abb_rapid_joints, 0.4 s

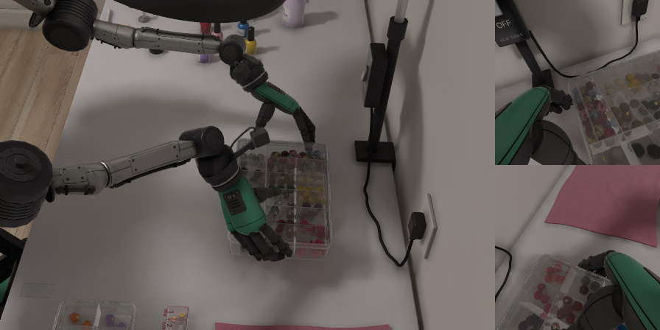R joints 71 18 -86 61 -146 64 -21, 688 -98 89, 59 41 -70, 16 -91 -39, 96, tips 15 -12 123, 21 107 124, 4 107 125, -13 107 122, -28 106 101. L joints 49 8 -15 47 37 -49 7, 691 136 64, 1 -42 -91, -100 -1 -1, 96, tips 11 12 123, 17 -107 123, 4 -106 125, -13 -107 122, -28 -104 102. Torso joints 286. Camera 619 -983 1066, 0 73 -69, 100 3 4
T_ROB_R: MoveAbsJ [71.3,17.8,-86.1,60.9,-146.2,64.5,-21.0], vmax, fine, tool0;
T_ROB_R: g_MoveTo 96.0;
T_ROB_R: Set_thumb [15.0,-12.0,123.1];
T_ROB_R: Set_index [21.0,106.7,123.9];
T_ROB_R: Set_middle [3.9,106.8,125.2];
T_ROB_R: Set_ring [-12.6,107.0,121.5];
T_ROB_R: Set_little [-28.5,105.8,101.3];
T_ROB_L: MoveAbsJ [49.0,7.9,-15.3,46.6,37.1,-49.3,6.6], vmax, fine, tool0;
T_ROB_L: g_MoveTo 96.0;
T_ROB_L: Set_thumb [11.3,11.6,122.8];
T_ROB_L: Set_index [16.9,-107.1,123.2];
T_ROB_L: Set_middle [3.8,-106.2,125.3];
T_ROB_L: Set_ring [-12.5,-106.9,121.5];
T_ROB_L: Set_little [-28.1,-104.4,102.2];
Set_torso [285.6];

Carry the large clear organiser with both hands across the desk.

T_ROB_R: MoveAbsJ [71.5,17.2,-85.9,60.8,-146.1,64.9,-20.5], vmax, fine, tool0;
T_ROB_R: Set_thumb [14.9,-12.0,123.1];
T_ROB_R: Set_index [21.0,104.6,124.9];
T_ROB_R: Set_middle [3.9,106.3,125.3];
T_ROB_R: Set_ring [-12.6,106.7,121.6];
T_ROB_R: Set_little [-28.0,100.7,104.4];
T_ROB_L: MoveAbsJ [48.8,7.7,-15.4,47.3,37.4,-49.7,6.7], vmax, fine, tool0;
T_ROB_L: Set_thumb [20.9,13.9,122.8];
T_ROB_L: Set_index [24.4,-102.4,125.7];
T_ROB_L: Set_middle [4.0,-106.2,125.3];
